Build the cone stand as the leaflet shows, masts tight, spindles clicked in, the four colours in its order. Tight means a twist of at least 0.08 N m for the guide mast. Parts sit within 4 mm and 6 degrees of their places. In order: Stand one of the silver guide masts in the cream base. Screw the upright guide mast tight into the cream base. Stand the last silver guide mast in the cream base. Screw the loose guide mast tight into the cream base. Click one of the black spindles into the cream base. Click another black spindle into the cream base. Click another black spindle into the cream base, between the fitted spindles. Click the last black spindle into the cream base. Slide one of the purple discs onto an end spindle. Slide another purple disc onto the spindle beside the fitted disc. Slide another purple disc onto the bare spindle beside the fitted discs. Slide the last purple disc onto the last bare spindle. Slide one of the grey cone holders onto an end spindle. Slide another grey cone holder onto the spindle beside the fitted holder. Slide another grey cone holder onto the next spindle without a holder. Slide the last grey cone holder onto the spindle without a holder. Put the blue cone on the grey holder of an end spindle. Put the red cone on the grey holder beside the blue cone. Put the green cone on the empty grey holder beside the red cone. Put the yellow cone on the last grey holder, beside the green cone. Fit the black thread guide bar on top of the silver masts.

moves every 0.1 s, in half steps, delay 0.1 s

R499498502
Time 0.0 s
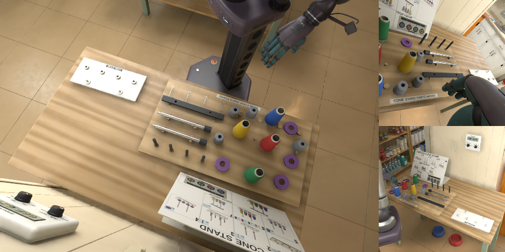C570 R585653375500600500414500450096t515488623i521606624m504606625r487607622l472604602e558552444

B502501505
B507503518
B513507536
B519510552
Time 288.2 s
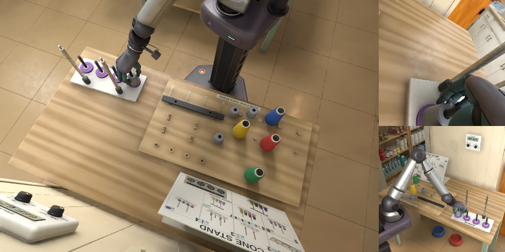C570 R444700381499600501425500434036t515521624i521572625m504571625r488565622l472568610e511575394

Rt500492500i500508500m500509500r500511500l500514500
Rt500494500i500505500m500507500r500512500
Rt500497500m500504500
hold
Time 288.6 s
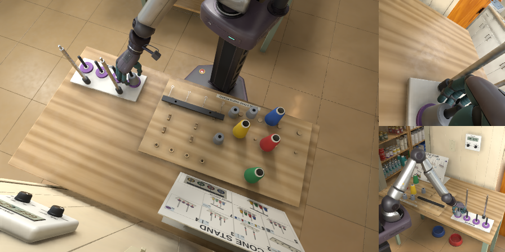C570 R444700381499600501424500435051t515514624i522579625m504580625r488578622l472581610e511575394

R502492501
R502480501
R504458500
R509432496
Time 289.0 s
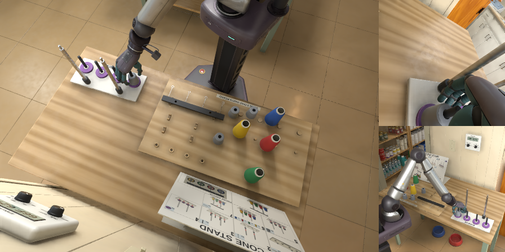C570 R444699381499600501424500435052t515513624i522579625m504580625r488580622l472582610e512573396

R526414484
R549408467
R575418447
R597438432
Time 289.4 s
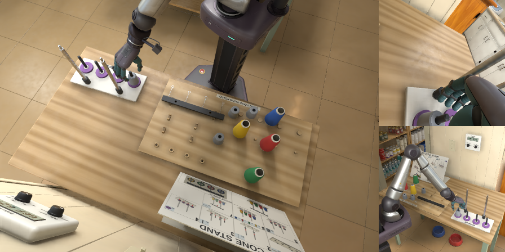C570 R448686378499600501424500435052t515513624i522579625m504580625r488580622l472582610e521562406

R612460421500496500500
R616478417500492500500
R619492416501486498500
R621502417501482498500
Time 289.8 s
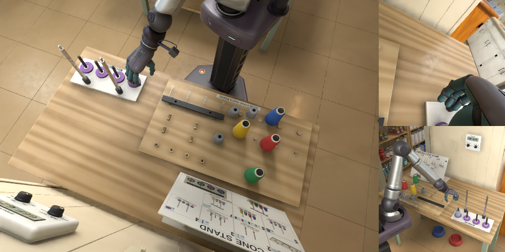C570 R465679365499600501426500433052t515513624i522579625m504580625r488580622l472582610e532557410

R622508415499478497500
R622510415498476499500
R622512415498474499500
R621512417498472499500
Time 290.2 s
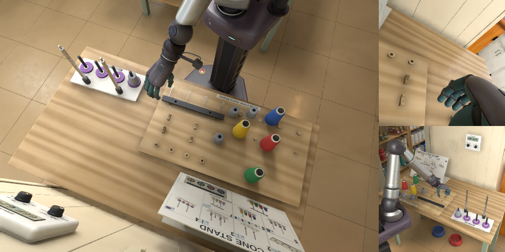C570 R484680351500600501434501425052t515513624i522579625m504580625r488580622l472582610e543558406

R621512417498470499500
R621512417498470499500e542514477
R621514417498470499500e535514476
R621514417498472499500e532516474
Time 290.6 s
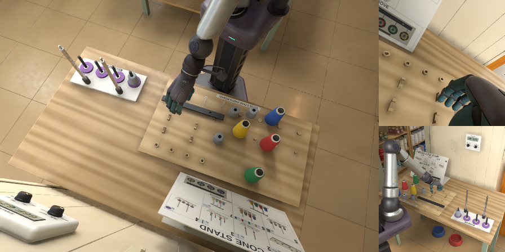C570 R504683337499600501447500415052t515513624i522579625m504580625r488580622l472582610e550560402

R619518416498472499500e533522468
R619522416500474500500e535526464
R612526421500478500500
R600532431498482499500
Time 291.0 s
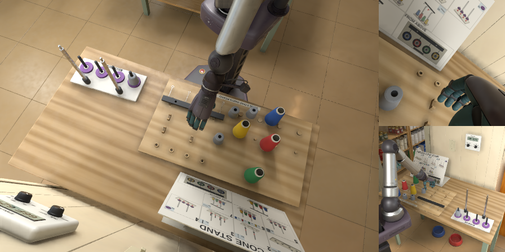C570 R523686324500600501460500408052t515513624i522579625m504580625r488580622l472582610e556564397

R577534448498488499500
R552536466498492499500
R527528483
R510518494
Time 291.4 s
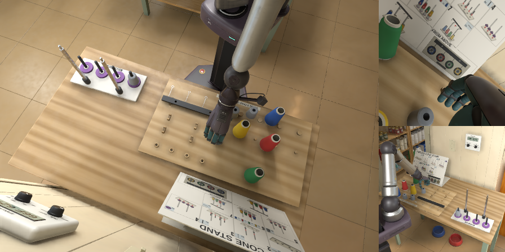C570 R535692315500600500467500406052t515513624i522579625m504580625r488580622l472582610e563570391

hold
hold
R501500503500498500500
hold
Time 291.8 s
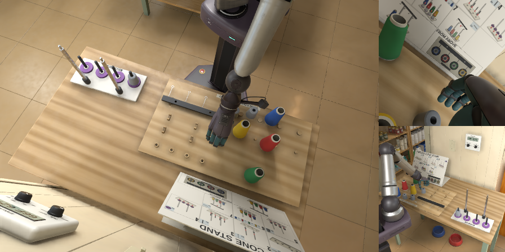C570 R535693314500600500467500406052t515513624i522579625m504580625r488580622l472582610e565571390

hold
hold
R498504504
R498512504
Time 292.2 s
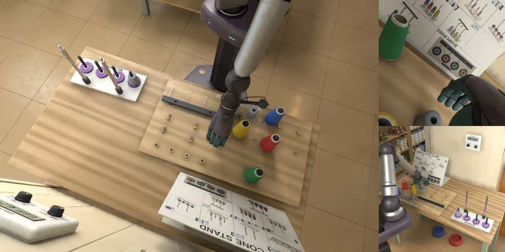C570 R536694314500600500468500405052t515513624i522579625m504580625r488580622l472582610e565571389

R498524504
R500534504e537534477
R500540504e540542471
R498542504498502499500t500507500i499495500m500495500r500495500l500497500
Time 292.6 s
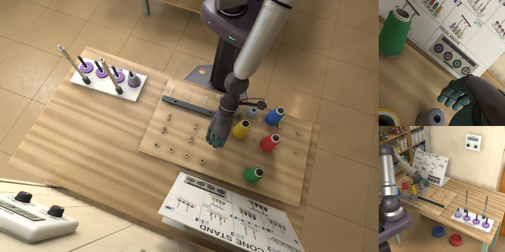C570 R536698315500600500468500405052t515513624i522579625m504580625r488580622l472582610e570576386

R499536502
R499528502t500506500i500495500m500495500r500495500l500497500
Rt500504500i500495500m500495500r500495500l500497500
Rt500504500i500495500m500495500r500495500l500497500
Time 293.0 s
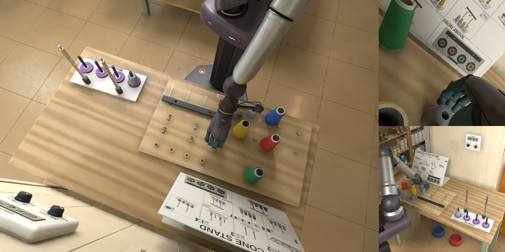C570 R535704315500600500467500406038t515520624i521573625m504574625r488574622l472578610e575581383

Rt500504500i500495500m500495500r500495500l500497500
Rt500499500i501500500m500495500r500495500l500497500
Rt500504499i500498499m500499499r500495500l500491500
R500500504t501511498i500495499m500498499
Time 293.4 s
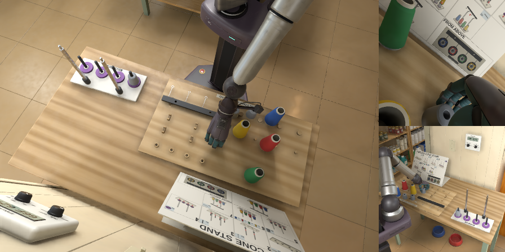C570 R535704315500600500467500406036t515521625i521571625m504570626r488567622l472573610e575582383

Rt501514497i499494499
Rm500497499
Ri500493499m500496499r500499500
Ri500492499m500495499
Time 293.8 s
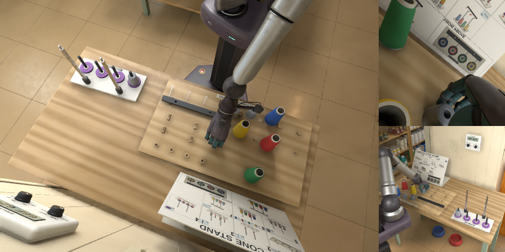C570 R535704315500600500467500406033t515523624i521571625m504571625r488565622l472568610e575582383

R499492502t500512498
R501480503i499492498
R493466514500502500500t500513497
R479454532
R458448557500506500500t501514497
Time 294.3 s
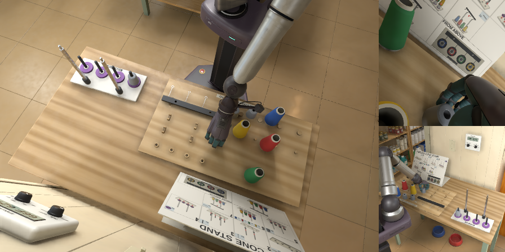C570 R535701315500600500466500406033t514523624i521570625m503571626r488565622l472568610e573578385

R439450581500508500500e474448545
R426454601500510500500e476452546
R419460611500512500500e475456543
R415466618500512500500
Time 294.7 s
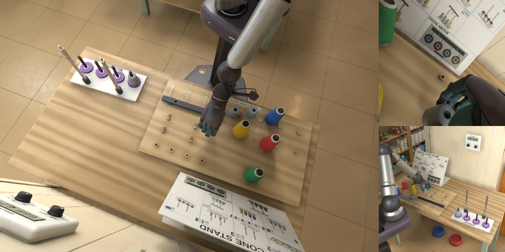C570 R525693328500600500462500407033t515523624i521570625m503571626r488565622l472568610e569570393

R412470619500514500500
R411472621500516500500
R411474621500518500500
R411474621500518500500e451468533
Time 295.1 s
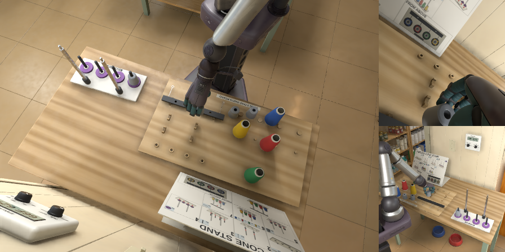C570 R511688346500600499455499411033t515523624i521570625m503571626r488565622l472568610e565565398

R410474620500518500500e444468534
R409474617501518498500
R405476615501518498500
R401476610500518500500
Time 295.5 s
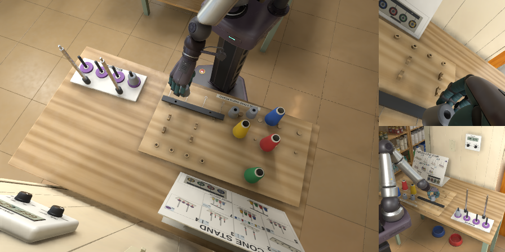C570 R497684364500600499447500415033t515523624i521570625m503571626r488565622l472568610e556560403

R395474605500518500500
R388474597502518501500
R381472589502518501500
R372474575502518501500
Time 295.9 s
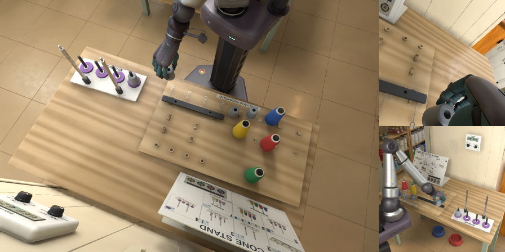C570 R480680380500600499439500421033t515523624i521570625m503571626r488565622l472568610e545559404

R367474559500518500500
R360476542500518500500e427532459
R357476522500516500500e426542452
R354480507502516501500
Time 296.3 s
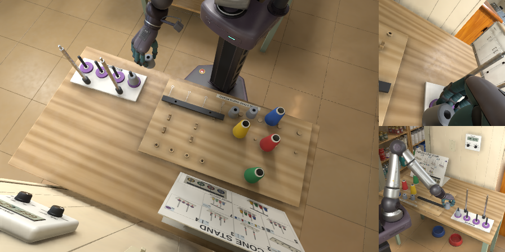C570 R459677389500600499431500427033t515523624i521570625m503571626r488565622l472568610e534563399

R353484495502514501500
R362492491499512502500
R376502491499510502500
R402514493499508502500
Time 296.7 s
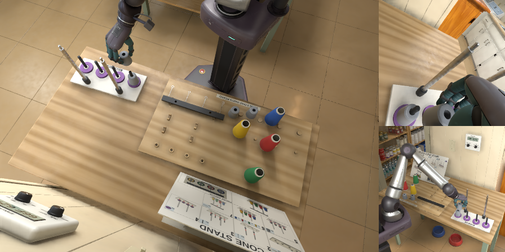C570 R436674388501600500426501433033t515523624i521570625m503571626r488565622l472568610e521571392

R435524495e447546476
R465524497
R485516499
hold
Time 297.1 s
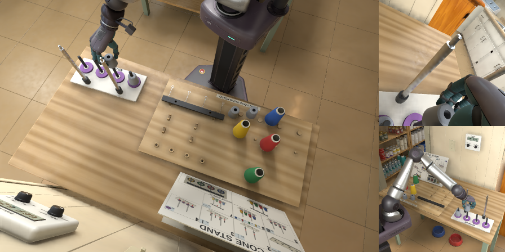C570 R425678387500600500424500435033t515523624i521570625m503571626r488565622l472568610e514577389

hold
hold
Rt501513497i500492498m501494498
hold
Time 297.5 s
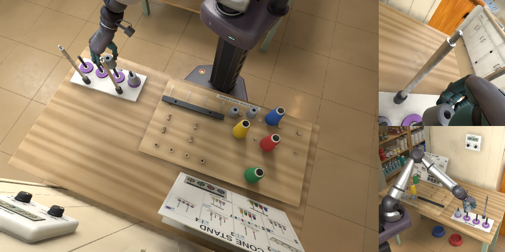C570 R425678387500600500424500435033t515523624i521570625m504571626r488565622l472568610e514578389

R504504502497500501500
R505510503
R505516503
R503522504
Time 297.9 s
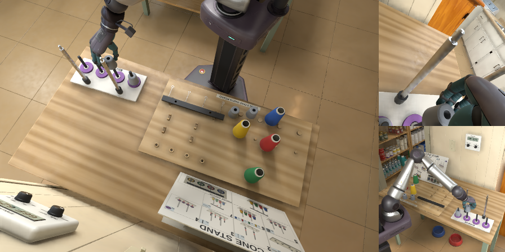C570 R425680386500600499424499435033t514523624i521570625m504571625r488565622l472568610e514578389

R501526503
R501528503
R502528501
R502528501
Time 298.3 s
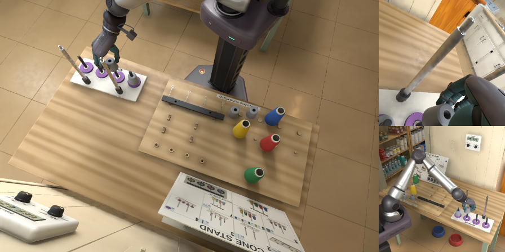C570 R425684387500600499424499435033t514523624i521570625m504571625r488565622l472568610e511580388

R502528501
R501528503
R501528503
R501528503
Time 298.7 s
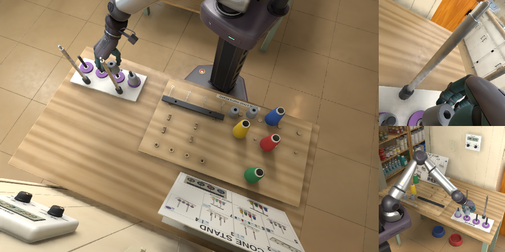C570 R425689387500600499424499435033t514523624i521570625m504571625r488565622l472568610e509582387

R501528503
R502526501e489522487
R502528501
R502528501
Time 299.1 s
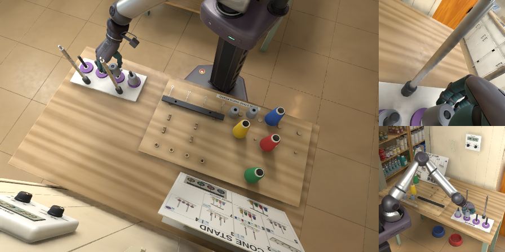C570 R425693387500600499424499435033t514523624i521570625m504571625r488565622l472568610e507585386

R502528501
R501528503
R501524503
R501520503t501510498i500494499m500496499
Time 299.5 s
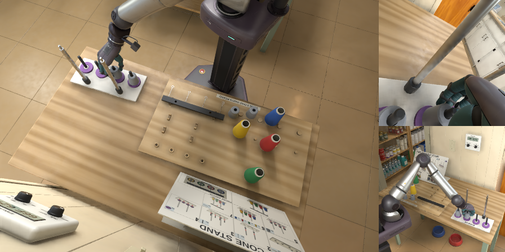C570 R425698387500600499424499435033t514523624i521570625m504571625r488565622l472568610e505588385

R502514501t500503500i500498500m500499500
R502508501500502500500t500499500i500501500m500501500r500501500l500501500
Rt500497500i500503500m500503500r500504500l500504500
Rt500495500i500505500m500505500r500506500l500506500
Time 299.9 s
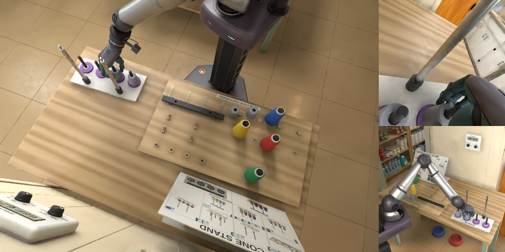C570 R426700387500600499424499435037t514521624i522572625m504573626r488566622l472569610e505589384

Rt501491500i500509500m500509500r500514500l500514500
R499498502t501494500i500506500m500506500
hold
hold
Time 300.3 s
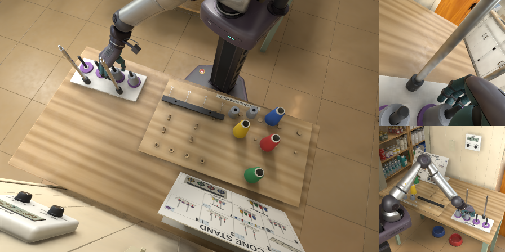C570 R425700386500600499424499435051t515514624i522579625m504580626r488580622l472582610e505589384

R501484503
R504468502
R508438502
R518416500
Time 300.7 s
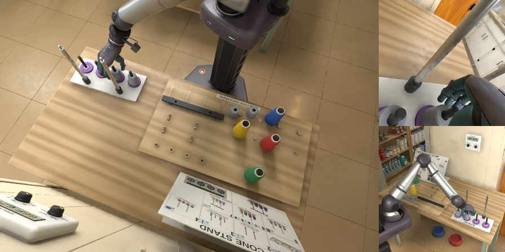C570 R426696387500600499424499435051t515514624i522579625m504580626r488580622l472583610e507586385

R541400499e572426527
R572400497e595418530
R605420494e611418534
R629446491e616420541
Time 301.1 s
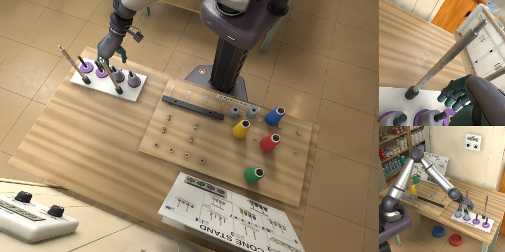C570 R435681386499600499424499435052t515514624i522579625m504580626r488580622l472583610e520574390

R646474489e612430545
R652494486501496498500e605440549
R654504482501490498500e597450551
R654510478501482498500
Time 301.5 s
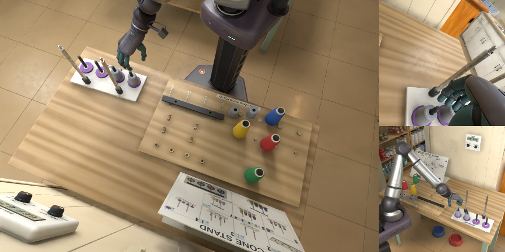C570 R458678383499600499425499434052t515514624i522579625m504580626r488580622l472583610e537563397

R653510472501476498500
R651510467501472498500
R649510461501468498500
R649510457501466498500
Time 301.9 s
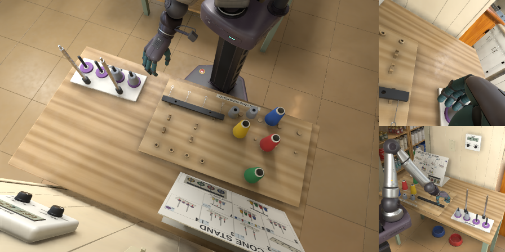C570 R482679378500600499434499425052t515514624i522579625m504580626r488580622l472583610e550558407

R649510454500462500500
R646510451500462500500
R644510450500460500500
R645510448501460498500
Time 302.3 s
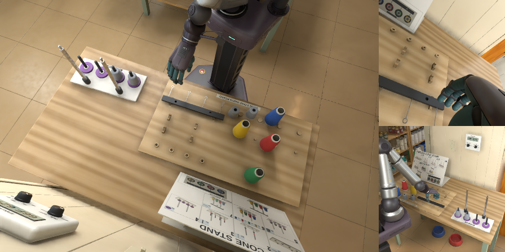C570 R505681370499600500451499413052t515514624i522579625m504580626r488580622l472583610e560556414

R643510447501458498500
R643510447499458497500
R643510447498458499500
R644510445498460499500
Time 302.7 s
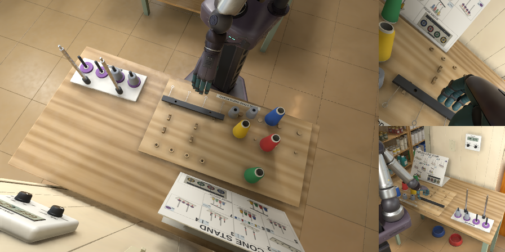C570 R528683361500600500472500404052t515514624i522579625m504580626r488580622l472583610e569556417

R644510445500462500500e545512508
R644512445501464498500e541514504
R643516447501466498500e545518497
R641520448501470498500e551526489
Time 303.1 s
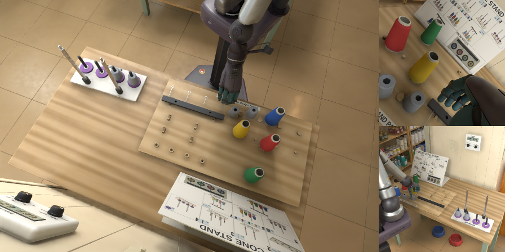C570 R551685352500600500492500400052t515514624i522579625m504580626r488580622l472583610e576558418

R630528451498474499500e558532481
R613532458498478499500e560538477
R578536471e557540474
R548536482501490498500e550538474
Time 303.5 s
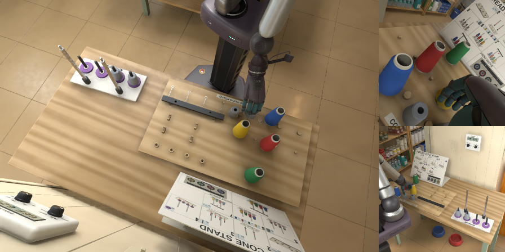C570 R570690345500600500505500400052t515514624i522579625m504580626r488580622l472583610e585564415

R522526493e535528480
Re520518488
R502504501498500499500
hold
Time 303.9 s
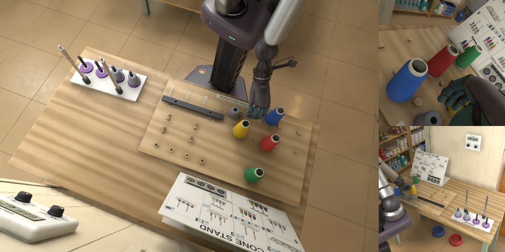C570 R573693344500600501507501400052t515514624i522579625m504580626r488580622l472583610e590567413

hold
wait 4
R496500503
hold
hold
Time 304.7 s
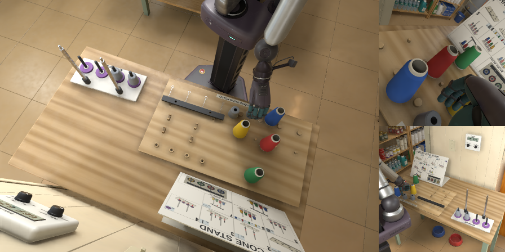C570 R573693344500600500507500400052t515514624i522579625m504580626r488580622l472583610e591568413

R497498501
hold
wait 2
R499506502e499504493
R499514502e507510488
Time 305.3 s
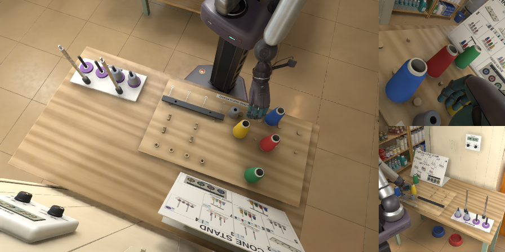C570 R572693344500600500507500400052t515514624i522579625m504580626r488580622l472583610e590568413

R497526501e519524481
R499536502502498501500e534536475
R499542502e540544471
R499544502t500507500i499495500m500494500r500495500l500497500e542546472
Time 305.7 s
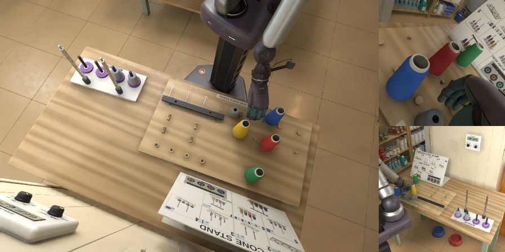C570 R572697344500600500507500400052t515514624i522579625m504580626r488580622l472583610e594572409

R499538502e535542478
R498530504i500495500m500494500r500495500l500497499e527534483
R498518504498502499500t500504500i500495500m500494500r500495500l500497500e516520491
Rt500504500i500495500m500494500r500495500l500496500
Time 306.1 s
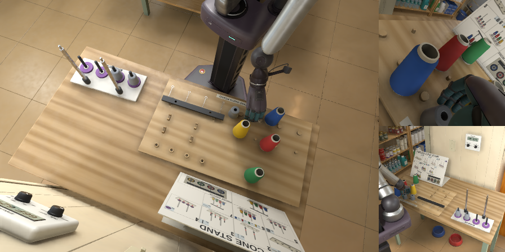C570 R572703344500600501508501400039t515520624i521574625m504574626r488575622l472579609e599578406

R499502502i500495500m500494500r500495500l500495500
R499500502500500500500t500502499i500499499m500499499r500494500l501490500
Rt500507498i500496499m500498498
Rt501514497i500494498m500497498
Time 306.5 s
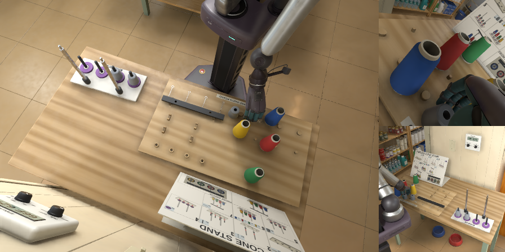C570 R572704344500600500507500400035t515521624i521571625m504571626r488568622l472571609e599578406

Rt501514497i500493499m500496499
Rr500499500
Rm501495499
hold
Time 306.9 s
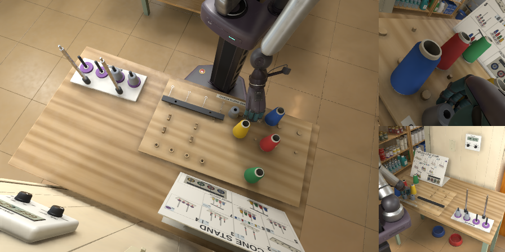C570 R572704344500600500507500400033t515523624i521571625m504571625r488566622l473568609e599578406

R499492502
R499480502
R494458503500502500500
R485432508500504500500
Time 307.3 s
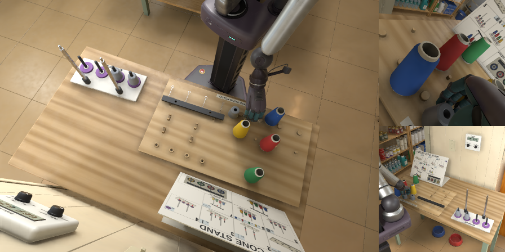C570 R572702344500600500507500400033t515523624i522571625m504571625r488565622l473568609e597576407

R465414515500508500500
R439406526500512500500
R411412536500514500500
R388428545500516500500i499492498m500494498r500499500l500499500
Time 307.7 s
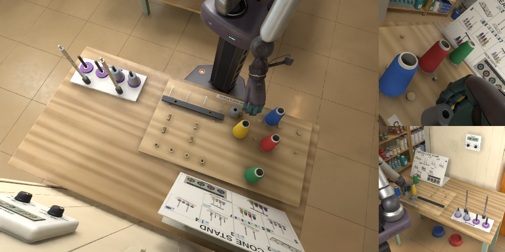C570 R565688347500600500502500400033t516524624i522571625m504571625r488565622l473568609e583562416

R374446551500518500500e390442546
R367462554502520501500e402456536
R365472555502522501500e414468527
R362480556500522500500e431478520
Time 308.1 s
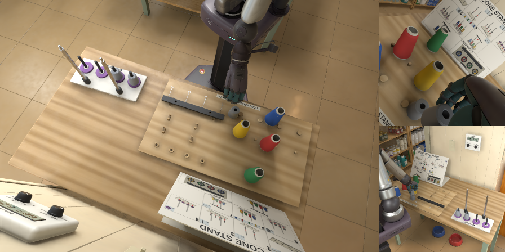C570 R544680354500600500491500400032t516523624i521570625m504570625r488564622l473567609e566554423

R361486558500524500500
R361490558500524500500
R361490558500526500500
R361492558500526500500
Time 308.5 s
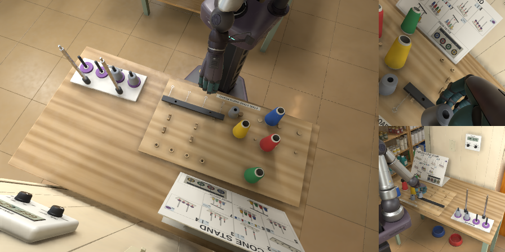C570 R522678363500600500478500402032t516523624i521570625m504570625r488564622l473567609e558552423

R361490558500526500500
R361490558502526501500
R361490558502526501500
R359492557502528501500
